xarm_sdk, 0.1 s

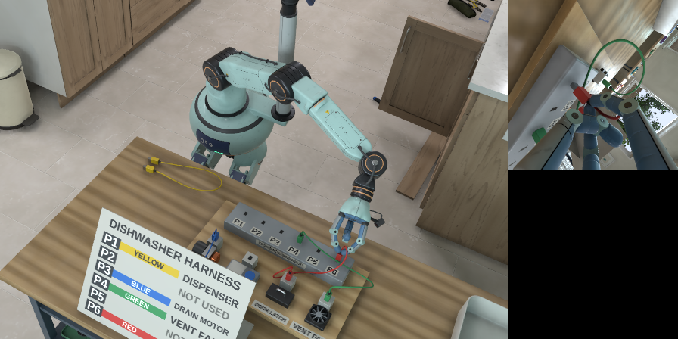R 435 637 107, 83 7 -55, 54 14 83, 13, tips 0 28 102, 8 -1 142, -8 -2 142. Base. Camera 1374 736 1333, -64 -26 -72, -46 88 9
arm.set_servo_cartesian([435.0, 636.7, 107.4, 123.7, 4.3, 97.7])
arm.set_gripper_position(80)
arm.move_thumb(0.0, 27.9, 101.5)
arm.move_index(7.8, -1.2, 142.2)
arm.move_middle(-8.1, -1.6, 141.9)
base.move(0.0, 0.0, 0.0)

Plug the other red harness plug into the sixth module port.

arm.set_servo_cartesian([435.0, 636.7, 103.4, 123.7, 4.3, 97.7])
arm.set_gripper_position(124)
arm.move_thumb(0.0, 28.1, 101.8)
arm.move_index(-13.7, -2.6, 128.8)
arm.move_middle(13.4, -2.7, 128.6)
base.move(0.0, -0.1, 0.0)
